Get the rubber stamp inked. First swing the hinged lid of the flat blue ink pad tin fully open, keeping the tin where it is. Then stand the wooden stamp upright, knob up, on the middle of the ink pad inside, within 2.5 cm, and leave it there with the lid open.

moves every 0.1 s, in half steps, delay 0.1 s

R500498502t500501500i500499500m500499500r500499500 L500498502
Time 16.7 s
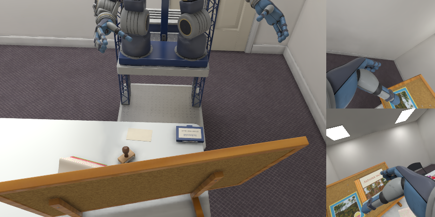C546 R465626442569519430435474429081t513490603i518589604m503590605r489590602e469578555 L585615452470513405412458522081t513510603i518411604m503411605r489410602e525580563

R506502500500500502500t500512501i500488501m500488500r500488500
R516510496500502504500t500511501i500486501
R532526489502502508500t500514501i500487501m500488500r500489500
R551542481504504512500t500512500i500489500m500488500r500489500
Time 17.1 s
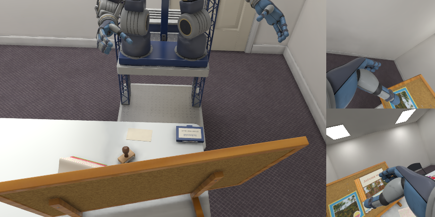C546 R469629440568522429435473429063t513501605i518575606m503578605r490578602e469578553 L585615452470513405412458522081t513510603i518411604m503411605r489410602e525580563

R567554476504504516500t500512500i500489500m500488500r500488500
R575562474504506518500t500511500i500490500m500488500r500488500
R577566474507506520500t500506500i500498500m500498500r500494500
R577568476507506522500t501518497i500492499m500495499r500496500
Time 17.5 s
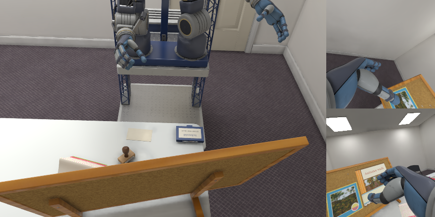C546 R487644433560535428436466431037t513515605i518564606m503566605r490565602e470578540 L585615452470513405412458522081t513510603i518411604m503411605r489410602e525580563

R577568480507508524500t500503499i500495499m500498499
R578570484507508524500t501514497i500489498m500492499
R576572490507508524500t500493501i500503500m500499500
R574576496509508526500
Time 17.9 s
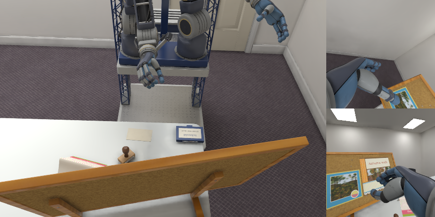C546 R501659430550547427439459432021t513525603i518556604m503560604r490563602e476582523 L585615452470513405412458522081t513510603i518411604m503411605r489410602e525580563

R574578502509508528500i500506501
R572578508509508530500
R566580516509508532500
R563582526509510532500
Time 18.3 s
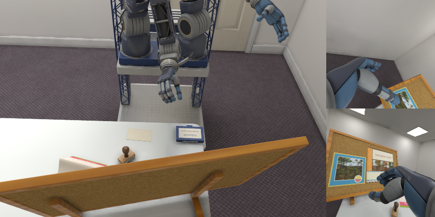C546 R516677431533562428445451433034t513516604i518563605m503562605r490563602e489591508 L585615452470513405412458522081t513510603i518411604m503411605r489410602e525580563

R555580539509510532500
R547578547509510534500
R537572553509510532500
R530564557509508530500
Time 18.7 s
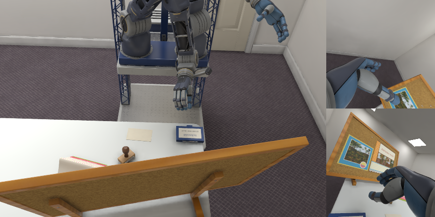C546 R526695441511572431453443433034t513516604i518563605m503562605r490563602e506602501 L585615452470513405412458522081t513510603i518411604m503411605r489410602e525580563

R519548549509506522500
R511528534504504514500
R504514518502504508500
R500506508
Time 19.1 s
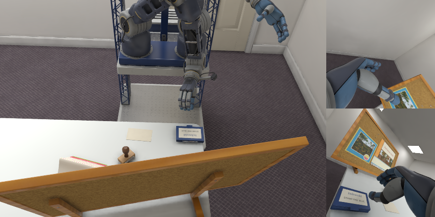C546 R529703448499575434458440432034t513516604i518563605m503562605r490563602e514607500 L585615452470513405412458522081t513510603i518411604m503411605r489410602e525580563

R500502504
hold
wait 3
R500496504
hold
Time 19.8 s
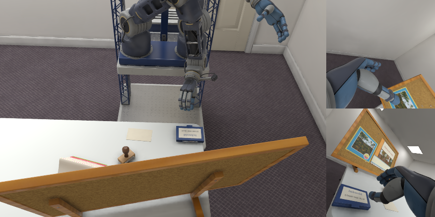C546 R529703449498575434458440432034t513516604i518563605m503562605r490563602e514608500 L585615452470513405412458522081t513510603i518411604m503411605r489410602e525580563

R498496504
hold
hold
R500500502
R500510500
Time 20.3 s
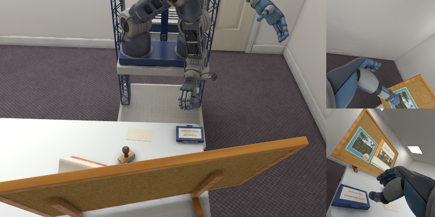C546 R529703449498575434458440432034t513516604i518563605m503562605r490563602e514608500 L585615452470513405412458522081t513510603i518411604m503411605r489410602e525580563

R498522500500498500500
R498538500
R500550498500500500500
R500554494
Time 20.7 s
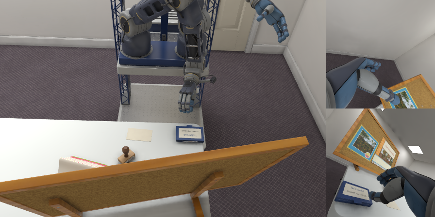C546 R529710449499576435458440432034t513516604i518563605m503562605r490563602e518614496 L585615452470513405412458522081t513510603i518411604m503411605r489410602e525580563

R498552490
R498544488
R498532486
R500518484
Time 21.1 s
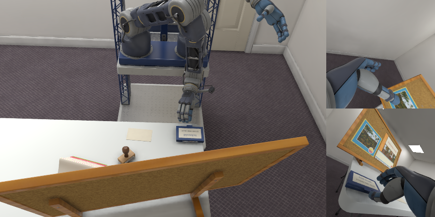C546 R529721446499576434458440432034t513516604i518563605m503562605r490563602e521624491 L585615452470513405412458522081t513510603i518411604m503411605r489410602e525580563

R500510484
R500504486
R500498488
R500490492
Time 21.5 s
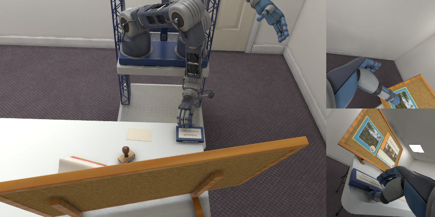C546 R529723442499576435458440432033t513517604i518563605m503562605r490563602e521625490 L585615452470513405412458522081t513510603i518411604m503411605r489410602e525580563

R498482498t499499500
R498476500
R500472498
R500466494
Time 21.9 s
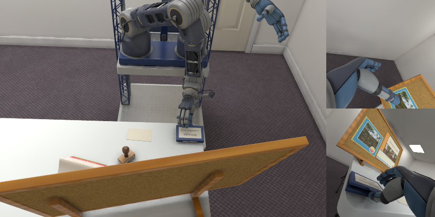C546 R528719441499576434458440432034t512516604i518563605m503562605r490563602e519621491 L585615452470513405412458522081t513510603i518411604m503411605r489410602e525580563

R500462488
R499458480
R499456474
R499460468
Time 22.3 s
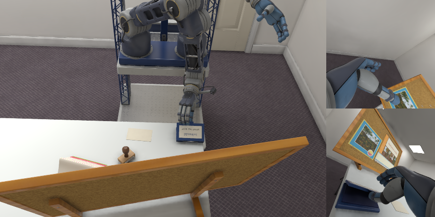C546 R528711437499576435458440432034t512515604i518563605m503562605r490563602e515614494 L585615452470513405412458522081t513510603i518411604m503411605r489410602e525580563

R497466462
R497474454
R499484450t501501500
R499496450
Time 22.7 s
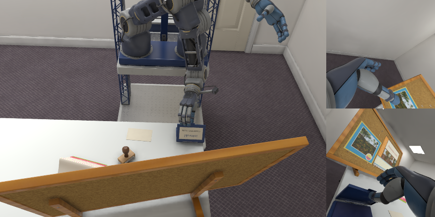C546 R528705428499576435458440432034t512516604i518563605m503562605r490563602e511611493 L585615452470513405412458522081t513510603i518411604m503411605r489410602e525580563

R499506452
R499510458e491520476
R497512464
R497514472
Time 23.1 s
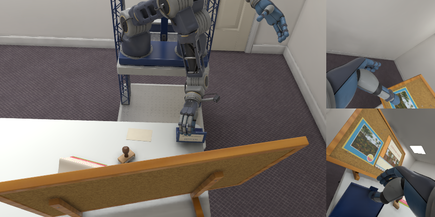C546 R528706418499576435458440432034t513516604i518563605m503562605r490563602e509616489 L585615452470513405412458522081t513510603i518411604m503411605r489410602e525580563

R499514478
R500510484
R500506490
R500500494
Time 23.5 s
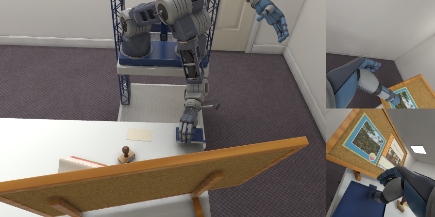C546 R528710413499576435458440432034t513516604i518563605m503562605r490563602e509619486 L585615452470513405412458522081t513510603i518411604m503411605r489410602e525580563

hold
hold
hold
R500486508t499486500i500512500m500513501r500512500
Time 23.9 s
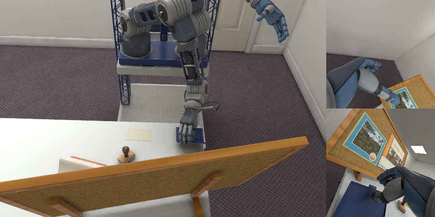C546 R528709412499576435458440432034t513516604i518563605m503563605r490563602e509619486 L585615452470513405412458522081t513510603i518411604m503411605r489410602e525580563

R498472514t500471498i500523500m500522501r500523500
R497450522t500471497i500521500m500522501r500522500
R487432526t500484498m500516499r500515499
R457436519504504492500t500496499i500506498r500507499
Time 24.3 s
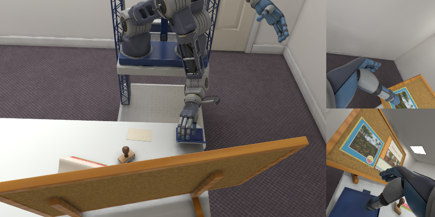C546 R527700416499575434458440432081t513488603i518586605m503586606r489587603e506610492 L585615452470513405412458522081t513510603i518411604m503411605r489410602e525580563

R422452508508508482500
R402466501507510476500t500502501
R394476497507510474500
R390484493509512474500
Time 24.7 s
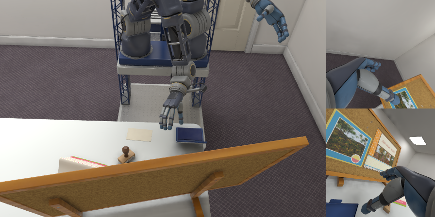C546 R507692417507578438445452432081t512489603i518586605m503589605r489590602e492599497 L585615452470513405412458522081t513510603i518411604m503411605r489410602e525580563

R388490493511512472500
R390500493511512470500
R394508491511514468500
R402516489511514468500
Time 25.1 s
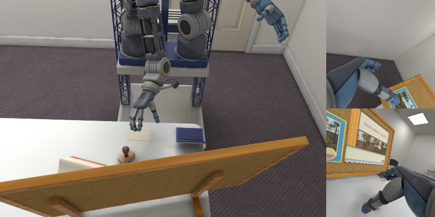C546 R484692415520580444429472435081t512490603i518585605m503589605r489590602e477594499 L585615452470513405412458522081t513510603i518411604m503411605r489410602e525580563

R412522488509512468500
R424530490509512470500
R438532490509512474500
R458524493508508482500
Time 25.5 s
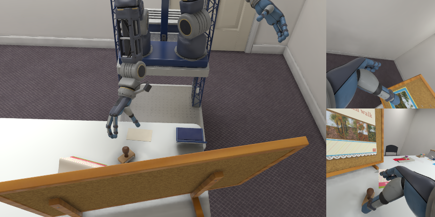C546 R467699412533578447419494441081t512490603i518585605m503589605r489590602e465596496 L585615452470513405412458522081t513510603i518411604m503411605r489410602e525580563

R478514497504504490500
R490506498
R496502500500500498500
R498498502
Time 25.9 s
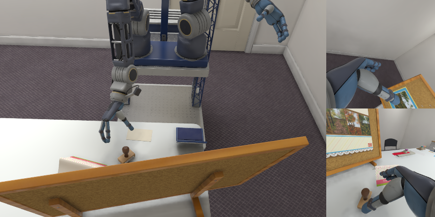C546 R464701411536577448418500443081t512490603i518585605m503589605r489590602e461598495 L585615452470513405412458522081t513510603i518411604m503411605r489410602e525580563

hold
R500498502
hold
R500500502t500509501i500497500m500493500r500494500
R504506500t500516501i500490500m500487500r500488500
R508516496500502500500m500488500r500488500
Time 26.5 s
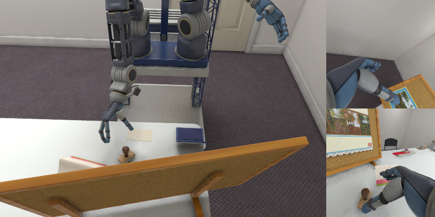C546 R464701411536577448418500443077t513495604i518582606m503586605r489586602e461598494 L585615452470513405412458522081t513510603i518411604m503411605r489410602e525580563

R514530490t500511500m500488500r500488500
R518540484t500512500i500493499m500488500r500488500
R518542482t500514500i500490500m500488500r500488500e495536462
R516536482t500513500i500489500m500488500r500488500e495534466
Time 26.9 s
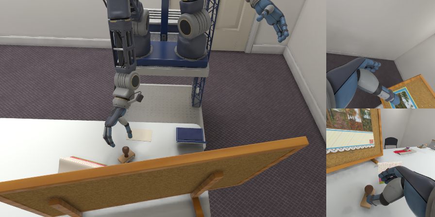C546 R467709408536577448418500443047t512511605i518572605m503570605r489570602e462605487 L585615452470513405412458522081t513510603i518411604m503411605r489410602e525580563

R512526486t500511500i500488500m500488500r500488500e501526474
R510518492t500508500i500488500m500489500r500489500e506518484
R504508496t500503500i500494500m500495500r500495500e502510492
Rt500499500i500494500m500496500r500496500e500504496
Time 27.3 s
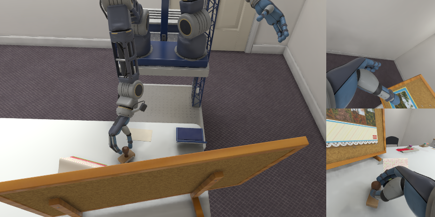C546 R469714405536577448418500443022t512523605i518558606m503556605r489556602e462609483 L585615452470513405412458522081t513510603i518411604m503411605r489410602e525580564

Rt500503499i500497499m500500499r500496500
Rt501508498i500496499r500496500
hold
Rt501509498i500495499m500498500r500497500
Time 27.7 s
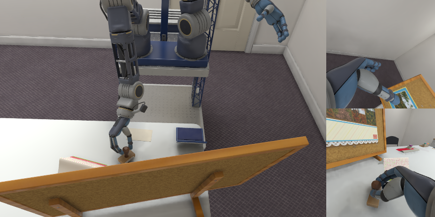C546 R469715405536577448418500443021t512523604i518557606m503556605r489552602e462609483 L585615452470513405412458522081t513510603i518411604m503411605r489410602e525580563

Rt501507498
hold
hold
R504486504
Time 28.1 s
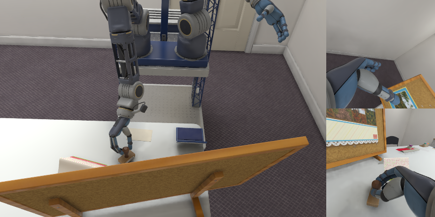C546 R469715405536577448418500443020t513524604i518558606m503555605r489550602e462609483 L585615452470513405412458522081t513510603i518411604m503411605r489410602e525580563

R510474506
R522460515
R533450527
R545458539
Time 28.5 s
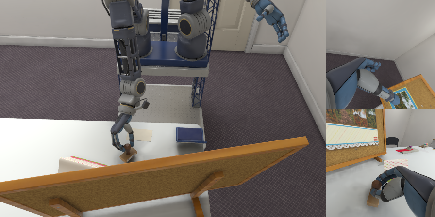C546 R473708407536577448418500443020t513524604i518557606m503555605r489550602e466603489 L585615452470513405412458522081t513510603i518411604m503411605r489410602e525580563

R555474549
R560484554
R560490556
R560492556
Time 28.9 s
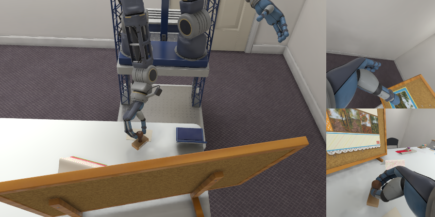C546 R486703419536577448418500443020t513524604i518557606m503555605r489550602e474597495 L585615452470513405412458522081t513510603i518411604m503411605r489410602e525580563

R562492554
R563492552
R565494548
R571494538
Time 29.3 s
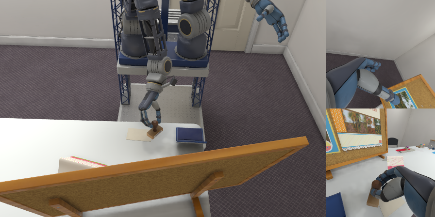C546 R499702429536577448418500443020t513524604i518557606m503555605r489550602e482595499 L585615452470513405412458522081t513510603i518411604m503411605r489410602e525580563

R575494528
R578498516500500498500
R580500508
R578504504
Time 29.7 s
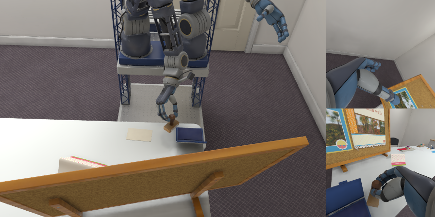C546 R515701434536577448418500443020t513524604i518557606m503555605r489550602e490596500 L585615452470513405412458522081t513510603i518411604m503411605r489410602e525580563

R574508506
R554508505
R534506503
R516502502
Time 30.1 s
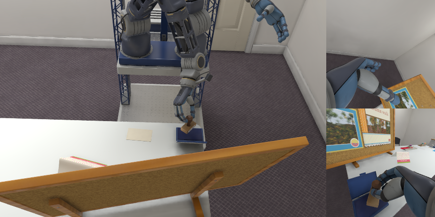C546 R529703435536577448418500443020t513524604i518557606m503555605r489550602e497600498 L585615452470513405412458522081t513510603i518411604m503411605r489410602e525580563

R504500502
hold
hold
R498508500
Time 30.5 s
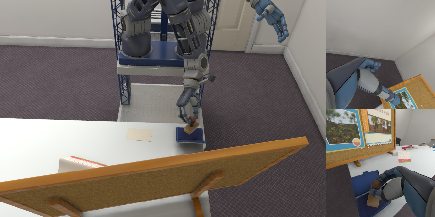C546 R531704435536577448418500443020t513524604i518557606m503555605r489550602e498601498 L585615452470513405412458522081t513510603i518411604m503411605r489410602e525580563

R498518500500500502500
R500526502t501506499i499494498
R500528502
R498522502
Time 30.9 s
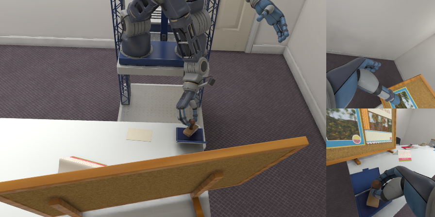C546 R530709435536578448418500443020t512523604i517557605m503555605r489550602e500604494 L585615452470513405412458522081t513510603i518411604m503411605r489410602e525580563

R498514502
R500506502
hold
hold
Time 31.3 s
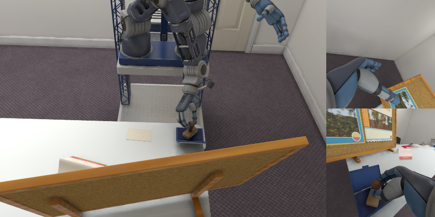C546 R530711435536577448418500443020t513523604i517557605m503555605r489550602e500606493 L585615452470513405412458522081t513510603i518411604m503411605r489410602e525580563

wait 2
R498498502t500504500i500497500m500499500
R498496502t500499500i500499500m500499500
R498496504t500498500i500502500m500502500r500502500
R498494506t500496500i500504500m500505500r500505500
R496486508t500490500i500511500m500512500r500517500
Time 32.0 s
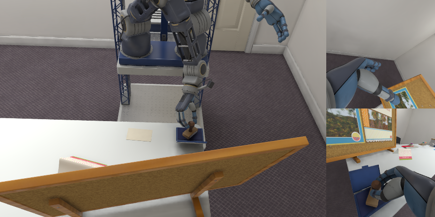C546 R530711435536578448418500443025t513521605i517559605m503556605r489551602e500605494 L585615452470513405412458522081t513510603i518411604m503411605r489410602e525580563

R490478514t500479500i500521500m500522500r500524500
R485464520t500473499i500525499m500529500r500534500
R479454527t500478498i500518499
R473446531t500487498m500513499
